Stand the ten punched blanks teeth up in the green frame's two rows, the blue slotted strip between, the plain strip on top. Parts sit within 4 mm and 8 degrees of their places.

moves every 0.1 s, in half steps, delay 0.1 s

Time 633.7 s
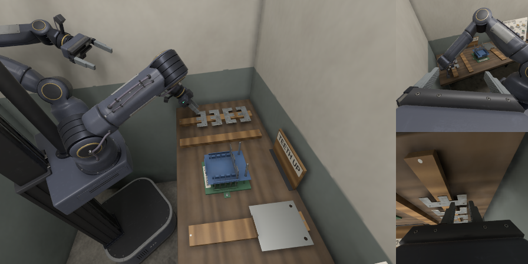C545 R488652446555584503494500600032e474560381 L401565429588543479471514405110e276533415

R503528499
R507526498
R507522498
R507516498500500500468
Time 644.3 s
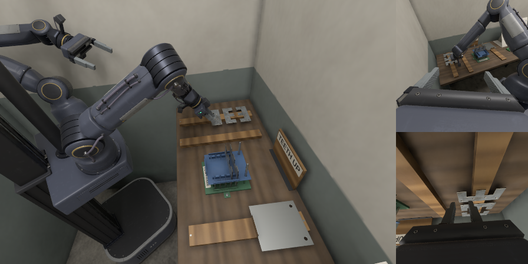C545 R509648422557582505492500600031e475548360 L401565429588543479471514405110e276533415

R496508499
R494518498
R494528498
R496530499
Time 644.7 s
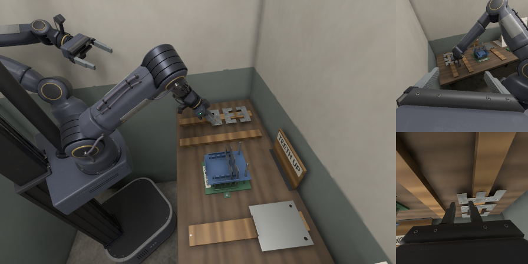C545 R508651422557582505492500600031e476550362 L401565429588543479471514405110e276533415

R502528501
R506526500
R509522499
R507516498500500500469
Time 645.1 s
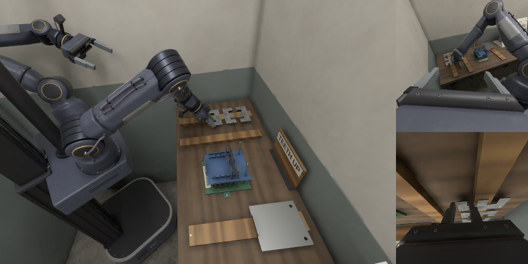C545 R509656422557582505492500600031e477553363 L401565429588543479471514405110e276533415

R503508499
hold
hold
hold
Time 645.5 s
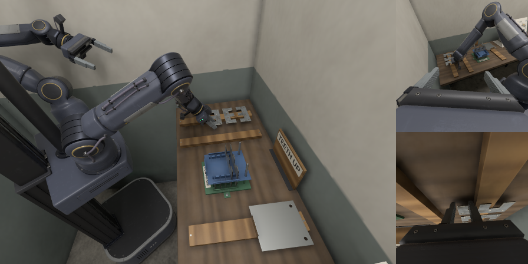C545 R510659422557582505492500600025e478555364 L401565429588543479471514405110e276533415

hold
R498496499
R499486497
R499470496503502499500
R496450480513518498500
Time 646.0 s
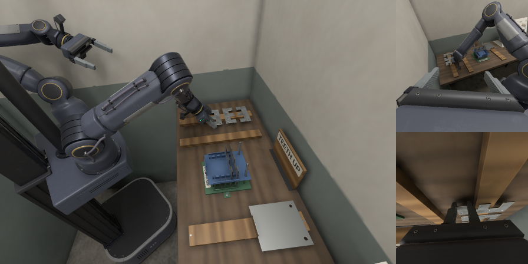C545 R510657422557582505492500600024e477553363 L401565429588543479471514405110e276533415

R494434462527538496500e485458451
R494436448546560494500
R494444441561578493500
R495452437570586493500
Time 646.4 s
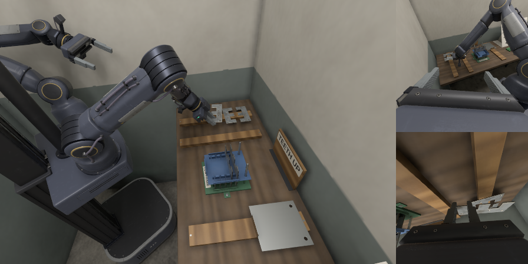C545 R509646414561579505523476594024e474545352 L401565429588543479471514405110e276533415

R494458435573588495500e486478432
R495462433576586493500e488484429
R495464431578584494500
R495468431578580494500
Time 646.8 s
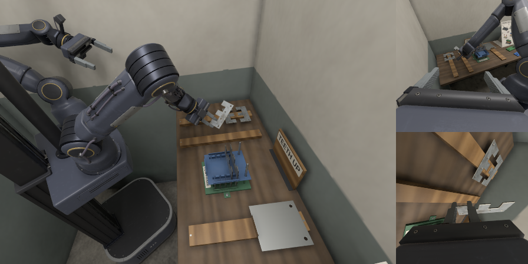C545 R508637400567574506566437541024e471540338 L401565429588543479471514405110e276533415

R496470429582580493500
R498472428584580494500e474494426
R500474429584578494500e474496424
R502476425588576495500e469500422
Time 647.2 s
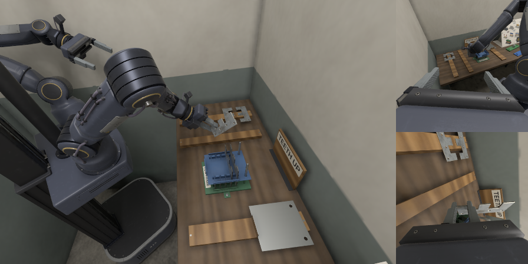C545 R508631386574567507564433462024e465538323 L401565428588543479471514405110e276533415

R503478425588572495500e464502423
R506484424588570495500e463510420
R512490426582564495500e465520421
R519500435563548495500
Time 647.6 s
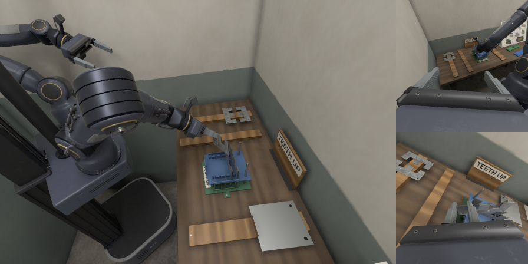C545 R509627370579561508528475407024e458540306 L401565428588543479471514405110e276533415

R523510449539530496500
R523514470520516498500
R516514489
hold
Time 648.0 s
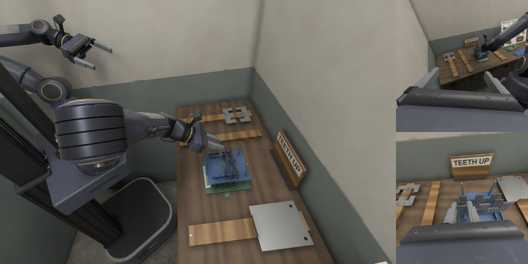C545 R514629361582557507509500400024e457545299 L401565428588543479471514405110e276533415

R502502501500500500500
R498498499
hold
hold
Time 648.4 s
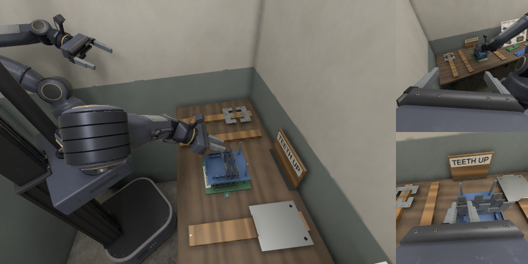C545 R515630361582557507509500400024e457546299 L401565428588543479471514405110e276533415

R497506501
R499512502
R500520500
R498520499
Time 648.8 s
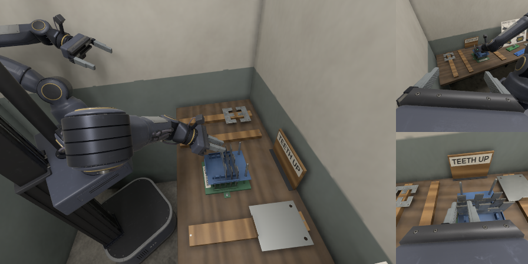C545 R515632361582557507509500400024e459549298 L401565428588543479471514405110e276533415

R497518501
R497512501
R498506499
R498502499
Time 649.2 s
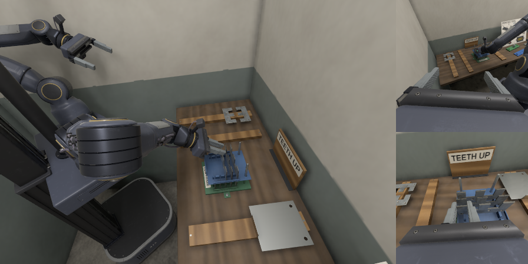C545 R515636361582557507509500400024e461552297 L401565428588543479471514405110e276533415

hold
hold
hold
R497500501500500500510
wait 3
